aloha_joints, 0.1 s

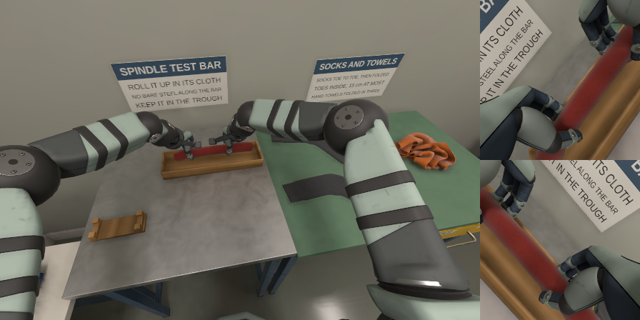R joints 112 10 48 70 37 -3 -24, 664 -65 943, -2 10 -99, 100 8 -1, 20, tips 14 18 105, 16 52 106, 3 49 106, -10 49 103. L joints 108 13 55 68 38 -2 -36, 667 63 942, -2 -11 -99, -98 19 0, 22, tips 16 -18 105, 18 -54 106, 2 -52 108, -11 -45 103. Torso joints 730. Base. Camera 141 -13 1462, 66 -12 -74, -18 -98 0
[1.888, 0.228, 0.963, 1.195, 0.658, -0.036, -0.623, 0.27, 0.016, -0.018, 0.105, 0.018, -0.054, 0.106, 0.002, -0.052, 0.108, -0.011, -0.045, 0.103, 1.953, 0.168, 0.845, 1.225, 0.652, -0.044, -0.418, 0.24, 0.014, 0.018, 0.105, 0.016, 0.052, 0.106, 0.003, 0.049, 0.106, -0.010, 0.049, 0.103, 0.730, 0.000, 0.000, 0.000]

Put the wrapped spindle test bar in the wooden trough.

[1.895, 0.235, 0.965, 1.211, 0.663, -0.027, -0.617, 0.09, 0.016, -0.051, 0.093, 0.017, -0.035, 0.099, 0.004, -0.037, 0.101, -0.011, -0.042, 0.102, 1.961, 0.173, 0.848, 1.239, 0.658, -0.036, -0.411, 0.06, 0.016, 0.051, 0.093, 0.017, 0.034, 0.099, 0.004, 0.037, 0.101, -0.010, 0.044, 0.101, 0.730, 0.004, 0.001, 0.000]
